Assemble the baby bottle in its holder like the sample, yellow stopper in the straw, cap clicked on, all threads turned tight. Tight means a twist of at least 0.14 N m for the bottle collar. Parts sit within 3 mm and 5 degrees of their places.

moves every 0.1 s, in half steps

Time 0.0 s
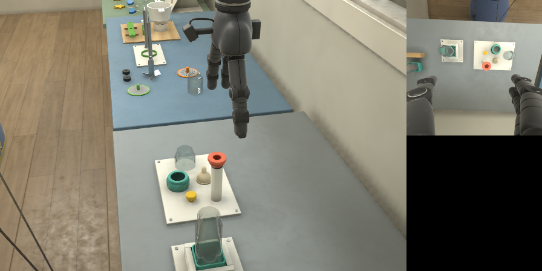C533 R516601434500600500483500599152t500408677i515590678m485590678e462491340

R496498503t500501500i500499500m500499500
R497506507t500509500i500491500m500491500
R494518513t500512500i500488500m500488500
R492538522498498500500t500511499i500489499m500489499
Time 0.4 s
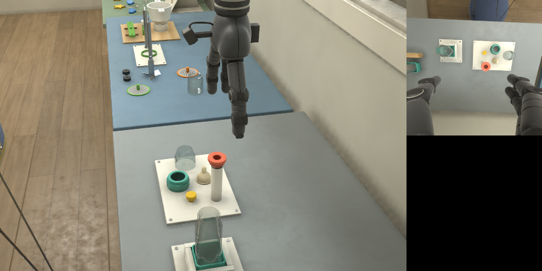C533 R516604436500600500483500599138t500419677i515579679m485579679e464492340

R487556533498496500500t500508499i500490499m500490499
R486568539500494500500t500506500i500489500m500489500e539528526
R485574541502494500500t500506500i500488500m500488500e539530528
R486574537502494498500t500506500i500488500m500488500
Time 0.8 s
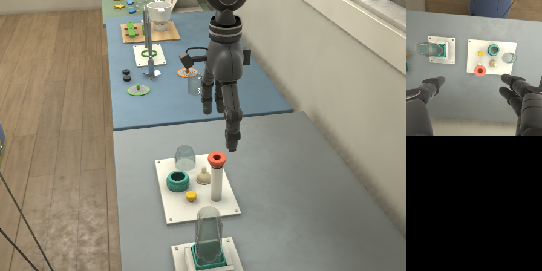C533 R513620444500600500479500598116t500427677i515566678m485566678e471497347

R489572528500494498500t500507500i500488500m500488500
R493560515500496500500t500508500i500495500m500495500
R495544507t500509500i500495500m500495500
R496524503t500509500
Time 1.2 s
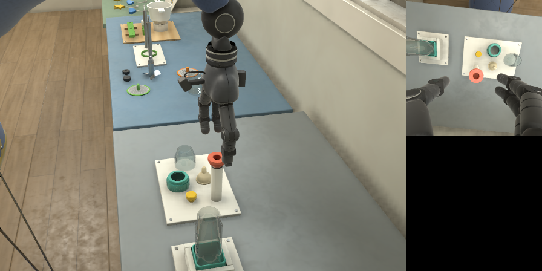C533 R512632447500600499477501597097t500437677i515557678m485557678e478504351

Rt500501500i500496500m500496500
Rt500512500i500487500m500487500
Rt500503500i500500501m500500501
Rt500506500i500498500m500498500
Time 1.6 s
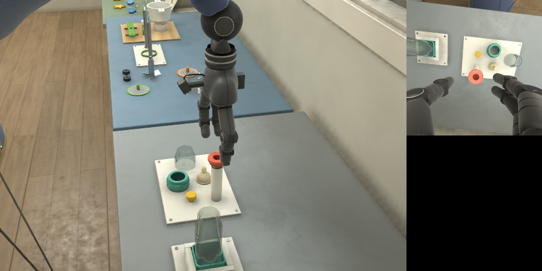C533 R512632447500600500476500597084t500445677i515551679m485551679e479505351

Rt500498500i500506500m500506500
hold
R496496503
hold
hold
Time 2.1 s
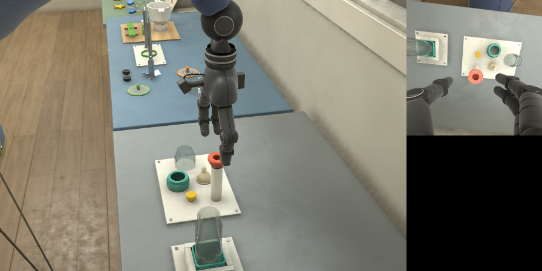C533 R512632447500600500477500597089t500443677i515555678m485555678e479504351

Ri500499500m500499500
R498508502t500505500i500495500m500495500e502504500
R496520503502500500500e508512501
R496532503i500495500m500495500
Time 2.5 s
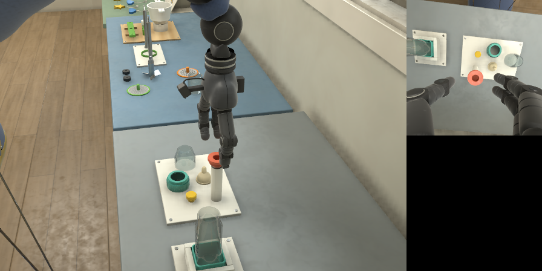C533 R512635447500600500477500597081t500447677i515551678m485551678e479505351

R496536503t500505500i500495500m500495500
R496532503i500495500m500495500
R496520503t500505500i500495500m500495500
R498508502t500505500i500495500m500495500
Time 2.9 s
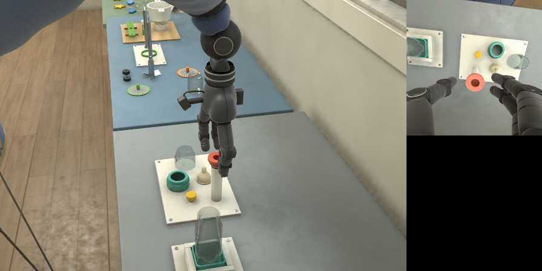C533 R512642447500600501476499597070t500453677i515546678m485546678e482509352

Rt500505500i500495500m500495500
Rt500505500i500495500m500495500
Rt500505500i500495500m500495500
Rt500505500i500495500m500495500
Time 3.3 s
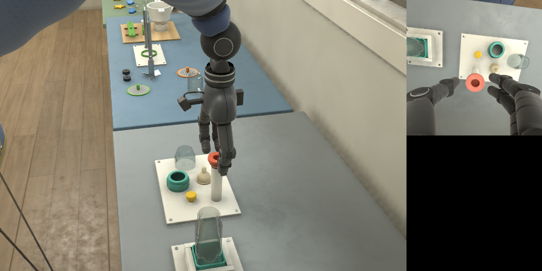C533 R512642447500600501476499597058t500459677i515540678m485540678e483509352

Rt500505500i500494500m500494500
Rt500506500i500494500m500494500
Rt500506500i500494500m500494500
Rt500506500i500494500m500494500
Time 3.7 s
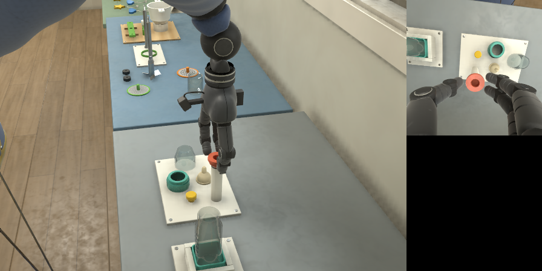C533 R512642447500600501477499597045t500466677i515533678m485533678e483509352

Rt500506500i500494500m500494500
Rt500506500i500494500m500494500
Rt500506500i500494500m500494500
Rt500501500i500499500m500494500
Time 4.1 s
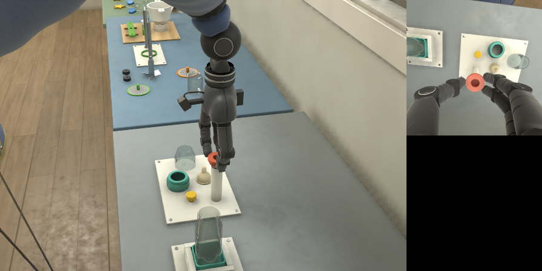C533 R512642447500600501477499597034t500471677i515528679m485527679e483509351

Rt500503499i500497499m500498499
Rt500508497i500494498m500495498
Rt500512496i500491497m500493497
R496494501t500510497i500493498m500494498
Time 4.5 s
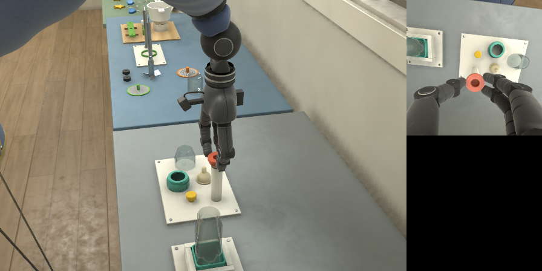C533 R512642447500600501477499597032t500472676i515527678m485526678e483509351

R496478503
R498458502e483478497
R498430502
R496406501
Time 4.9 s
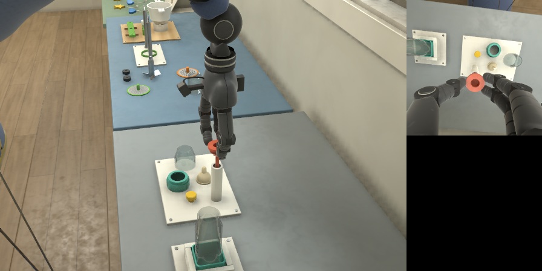C533 R512631447500600501476499597032t500472676i515527678m485526678e479505351

R496392501498498500500i500492498m500494498e460452491
R497392492498492500500t500510497m500493498e454448490
R494410465498470500500t500512496i500491497m500492497e448456468
R492436430500444500500i500490497e443470441
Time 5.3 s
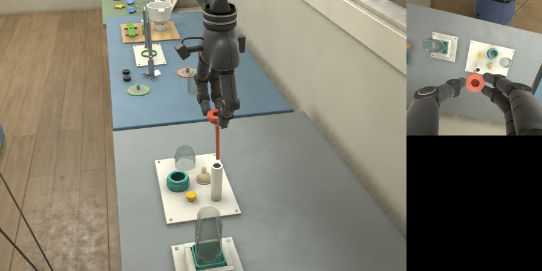C533 R511611442500600500462500592032t500472676i515527678m485526678e468494346

R488464409500428500500m500492498e445482426
R487482401498422500500e449492426
R487490403498420500500e449498430
R488490405498418500500e447500430
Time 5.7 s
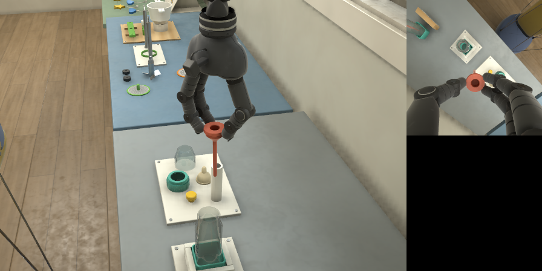C533 R510607420500600501417500556032t500472676i515527678m485526678e456491330

R486488405498424500500e459522418
R485488403498434500500e467540412
R487492415498456500500
R491494439498480500500
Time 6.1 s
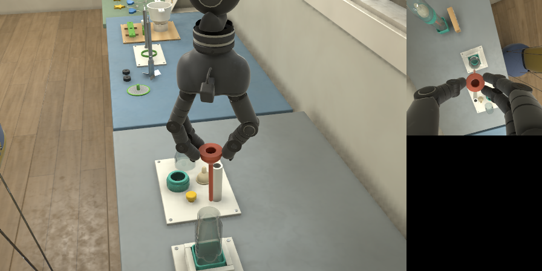C533 R507606401500600502402500518032t500472676i515527678m485526678e447497312

R495494468
R496496490
hold
hold
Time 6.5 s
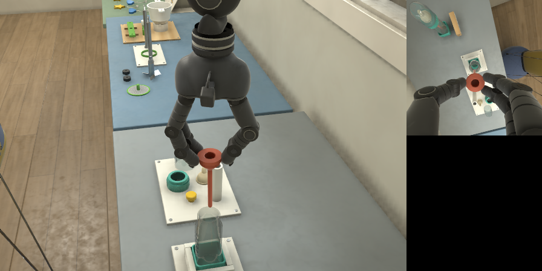C533 R507605398500600501402500518032t500472676i515527678m485526678e445498309

R498500500
R498512500498500500500
R496530503
R497554505498500498500e524520500
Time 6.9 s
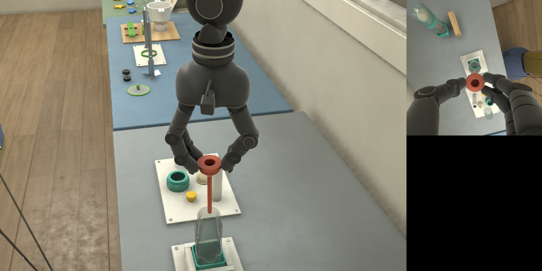C533 R507610398500600500402500518032t500472676i515527678m485526678e446499309

R498572502e528530497
R498582500e534538494
R498584500
R496572501e536556484
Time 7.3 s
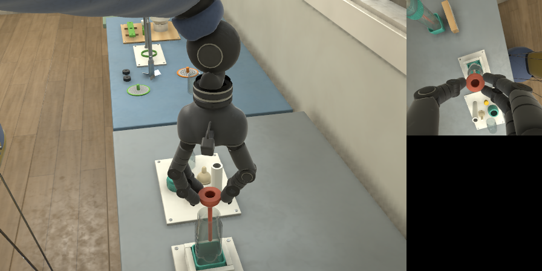C533 R507628398500600499402500518031t500472676i515527678m485526678e454506310

R496556503e533564478
R496536503
R496522501
R496508503
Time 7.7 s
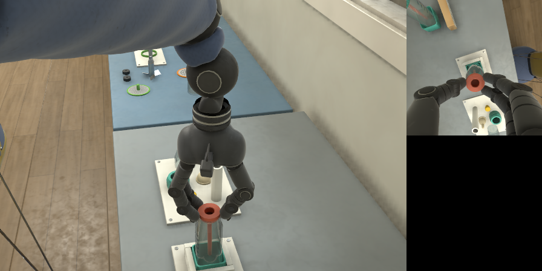C533 R507636398500600499402500518031t500472676i515527678m485526678e459514307

hold
R498498502
hold
Rt500509498i500492498m500494499
R498496502t500503499i500497499m500498499
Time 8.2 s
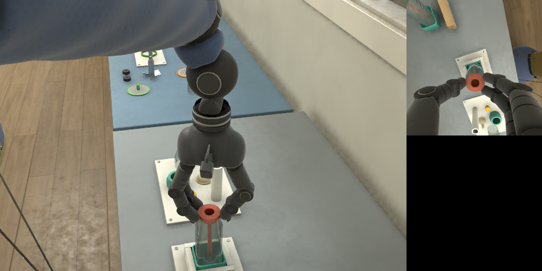C533 R507636398500600499402501518032t500472676i515527678m485526678e459514307

R498494502t500499500i500501500m500501500
Rt500498500i500502500m500502500
R496492503t500497500i500503500m500503500
R496478503t500496500i500504500m500504500
